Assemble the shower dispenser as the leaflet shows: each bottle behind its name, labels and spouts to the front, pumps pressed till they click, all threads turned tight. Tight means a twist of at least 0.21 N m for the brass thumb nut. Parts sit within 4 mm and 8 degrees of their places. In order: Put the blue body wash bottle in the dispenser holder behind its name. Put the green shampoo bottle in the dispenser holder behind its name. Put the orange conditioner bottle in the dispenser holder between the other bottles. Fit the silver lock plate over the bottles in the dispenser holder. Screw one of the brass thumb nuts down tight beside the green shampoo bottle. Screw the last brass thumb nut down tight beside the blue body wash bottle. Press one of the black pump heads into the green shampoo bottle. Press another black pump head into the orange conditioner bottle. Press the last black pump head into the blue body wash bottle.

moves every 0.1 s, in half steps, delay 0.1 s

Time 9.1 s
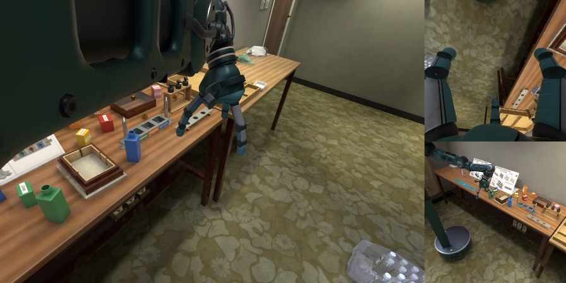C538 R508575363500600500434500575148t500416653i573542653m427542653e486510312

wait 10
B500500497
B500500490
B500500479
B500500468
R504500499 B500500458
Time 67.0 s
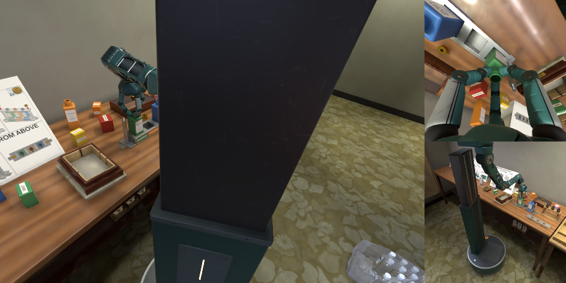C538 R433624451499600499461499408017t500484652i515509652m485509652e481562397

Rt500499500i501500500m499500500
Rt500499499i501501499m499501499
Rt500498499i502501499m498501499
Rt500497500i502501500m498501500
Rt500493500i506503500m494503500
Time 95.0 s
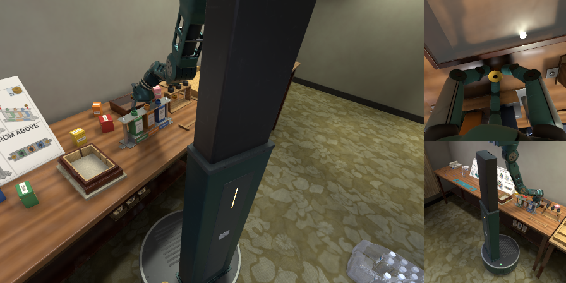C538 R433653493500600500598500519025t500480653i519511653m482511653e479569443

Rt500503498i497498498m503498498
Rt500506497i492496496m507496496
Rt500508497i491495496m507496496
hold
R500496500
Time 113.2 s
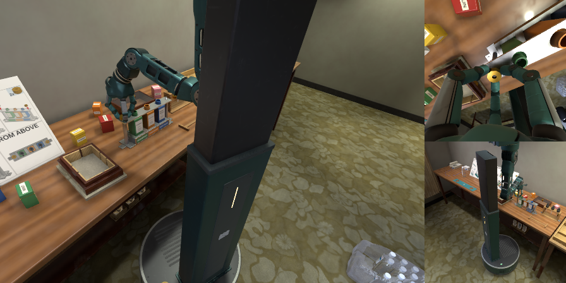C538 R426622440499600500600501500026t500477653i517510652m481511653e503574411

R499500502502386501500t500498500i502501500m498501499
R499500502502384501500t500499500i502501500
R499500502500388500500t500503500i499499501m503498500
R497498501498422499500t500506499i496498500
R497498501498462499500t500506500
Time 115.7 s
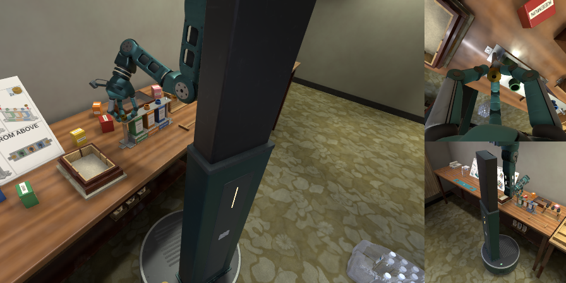C538 R426622440498600500548501588025t500478653i517510653m482510653e490574419

R502500501501524498500t500505497i494497496m507496496
R502500501501570498500t500507497i492495495m509495495
R502500501500604500500t500505498i494497497m506496497
R503498499500614500500t500506498i494496497m507496497
R503498499500614500500t500507497i493496496m508495496
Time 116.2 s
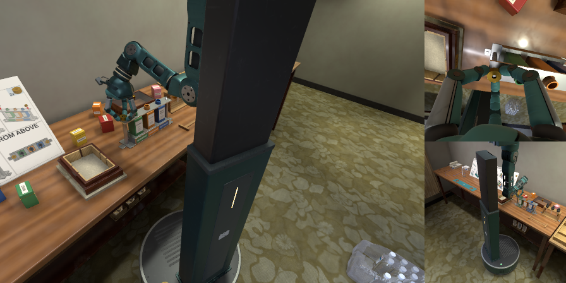C538 R426622440500600500590500544023t500478652i516509652m483510652e497575413

R500500500501610503500i492495495m509495495
R500498500501592503500t500505498i495497497m506497497
R500498500501558503500t500501500i499500500m501499500
R498498499502510501500t500499500i501501500m499500500
R500498500500454500500t500498500i502501500m499501500
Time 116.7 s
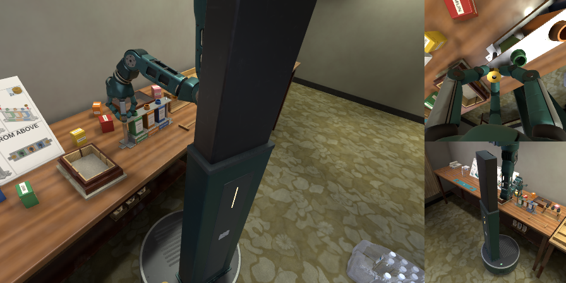C538 R426622440499600501599501484024t500478652i516509652m482510652e504574411

R500500500500412500500t500497500i502501500
R499502502500392500500
R497500501500386500500m499501500
R499500502500384500500t500501500i503502500m498501500
R499498502500392500500t500503500i498499500m502499500
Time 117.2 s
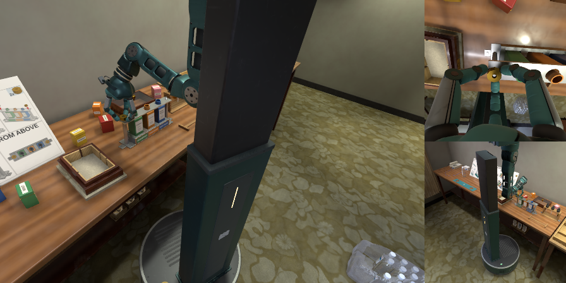C538 R426622440499600500573501568029t500475652i519511652m481511652e494575416

R497498501500430500500t500504500m504498500
R498500499500468500500t500504500
Rt500501500i501500500m501500500
Rt500502499i497498499m504497498
Rt500505498i493496497m508496496
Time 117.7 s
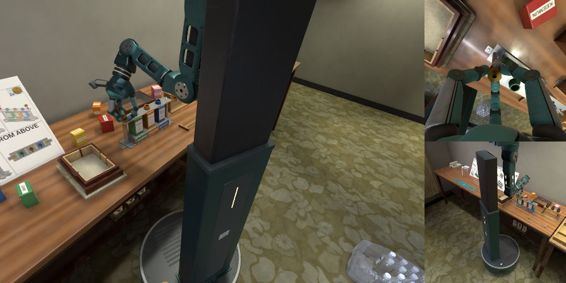C538 R426622440499600500547501588025t500478652i518510652m483510653e489574419

hold
Rt500506498i493496497
hold
R500500500500510500500t500505498
R500500500500550500500
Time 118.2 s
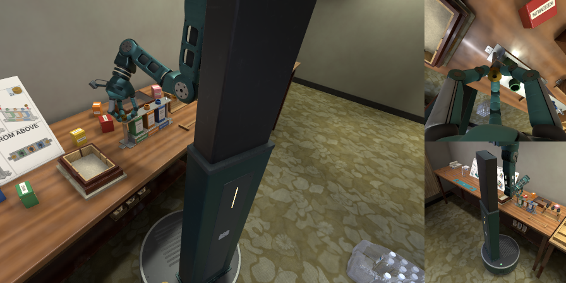C538 R426622440499600500549501587022t500479652i516509652m484509652e489574419

R500500500500590500500
R500500500500612500500
R500500500500614500500
R500500500499612502500t500507497i492496496m509495496
R499500502499604502500t500506498i493496497m508496497
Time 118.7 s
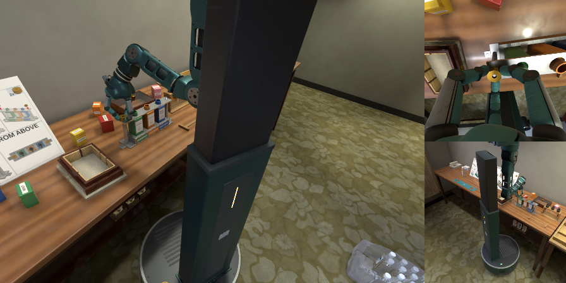C538 R426622440500600500597500524022t500479652i516509651m484509652e499575413

R499500502499572502500t500502499i497499499m503498499
Rt500499500i501500500m499500500
R499500502502474501500t500498500i501501500
R499500502503426499500t500498500i502501500m499501499
R499500502501398498500t500498500i502501500
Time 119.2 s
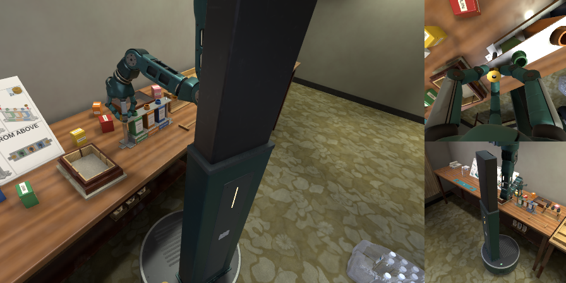C538 R426622440499600501600501506026t500477652i517510652m482510652e503574411

R498500499500388500500m499501500
R498500499500384500500
R499500502500384500500t500501500i501500501
R499500502498414499500t500504501i497498501m503498501
R500500500498456499500t500504500
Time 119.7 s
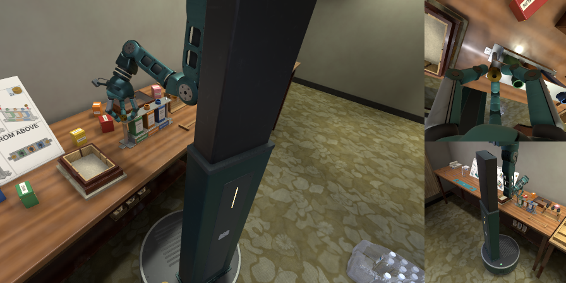C538 R426622440499600501557500582028t500476652i519511652m481511652e492575417

R500500500500484500500t500501500i499499500m502499500
Rt500503498i497498498m504498498
R502500501501532498500t500507496i493496495m508496495
R502500501499578497500t500506497i493496496m507496496
R500500500498608499500t500506498
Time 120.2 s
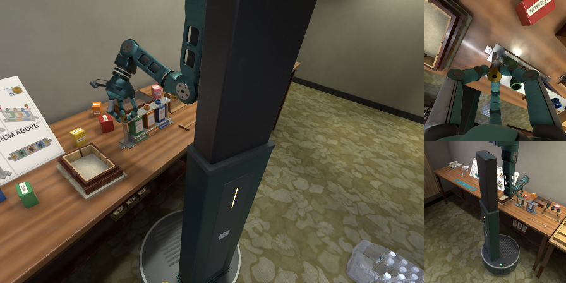C538 R426623440500600500560500580023t500478652i516509652m484509652e490575418

R502498501499616502500t500507497i493496496m507496496
R502498501501614503500t500508497i492495496m509495495
R500498500502608501500
R499498502501586503500t500504498i496497498m504497498
R499498502501550503500t500499500i500500501m500500501
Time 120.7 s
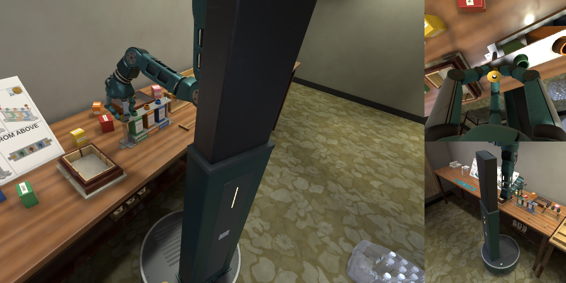C538 R426623440499600500599501489023t500479652i516509651m483510652e504574411

R499498502500498500500i501501500m499500500
R500500500501444498500t500498501i502501500m499500500
R500502500501406498500t500498500
R500500500500390500500m500500499
R497498501499386502500i501501500m499500499
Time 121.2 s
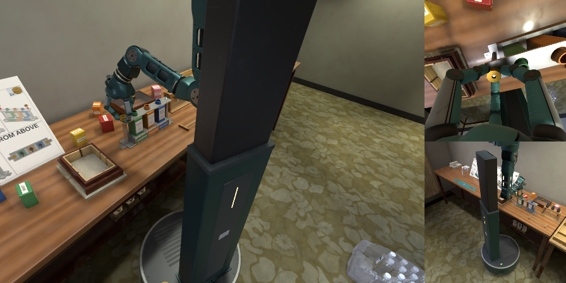C538 R426623440500600500593500537027t500476652i518510652m481511652e499575413

R497498501499384502500i502501500m498501500
R499500502500398500500t500504501i498499501m503498501
R499500502500438500500m503498501
R500500500500474500500t500505500m504498500
Rt500502499i498499499m502499499
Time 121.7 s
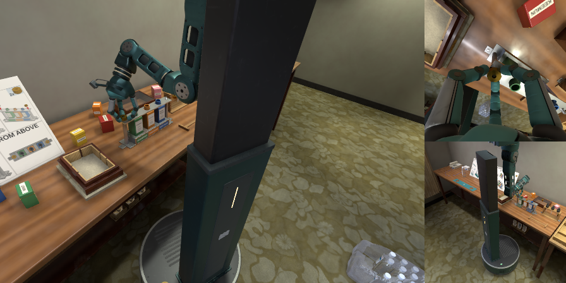C538 R426622440498600500548501588024t500478653i517510653m483510653e489574419

R502500501501516498500t500505497i494497496m506496496
R502502501499560497500t500505497i493496496m507496496
R500500500498598499500t500507497i493496497m508496496
R500500500500614500500t500508498
R500500500502614501500t500509497i493496497m509495496
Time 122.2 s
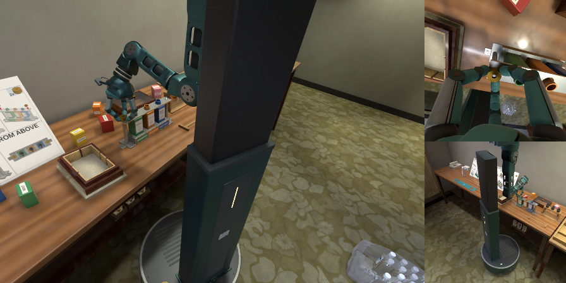C538 R426623440500600500588500548022t500479652i515509651m484509652e497575414

R500500500501610503500i492495496m510494495
R499500502501598503500t500507497i494496497m507496497
R497498501499564502500t500502499i498499499m502499499
R497498501499522502500t500499500i501500500m499500500
R499500502500464500500t500498500i501501500m499501500
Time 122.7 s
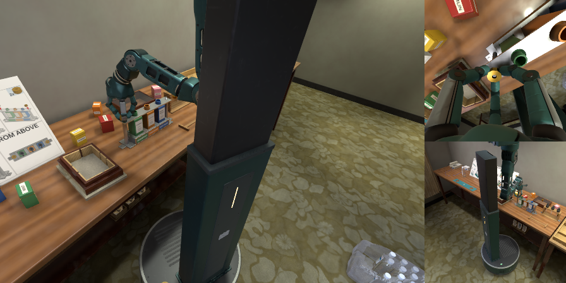C538 R426622440499600500598501483023t500479653i516509652m483510652e504574411

R499500502501418498500t500498500i502501500m499501500
R499502502501394498500t500498500i502501500m498501500
R498500499500386500500t500498500
R500500500500384500500
R499498502499388502500t500503500i499500501m502499500
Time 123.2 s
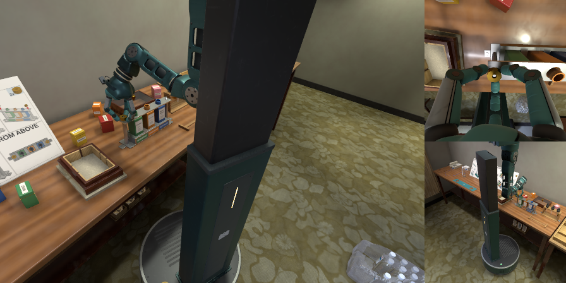C538 R426623440499600501582500557029t500475653i518511652m480511652e497575413

R499500502498422499500t500506500i497498501m504498500
R500500500498462499500
R500500500t500503499i498499499m502499499
R502500501500498500500t500505497i495497497m506497497
Rt500508495i491495494m510494494
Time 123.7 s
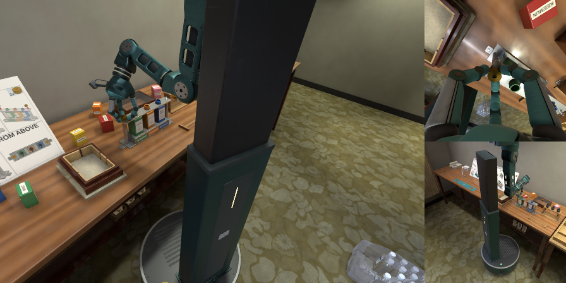C538 R426622440499600499547501588024t500478653i517510652m483510652e489574419

Rt500509496i490494495
Ri491495495
hold
R500498500500504500500
R502498501501540498500
R502498501501584498500
